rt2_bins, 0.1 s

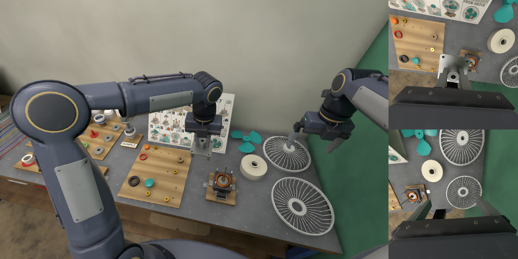R 465 -281 284, 0 0 -100, -1 -100 0, 110. L 438 63 250, 0 1 -100, 6 -100 -1, 25. Base. Camera 52 15 712, 69 14 -71, 19 -98 0

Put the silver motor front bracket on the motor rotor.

0 128 128 128 128 128 128 0 123 111 126 128 128 130 255 128 128 128
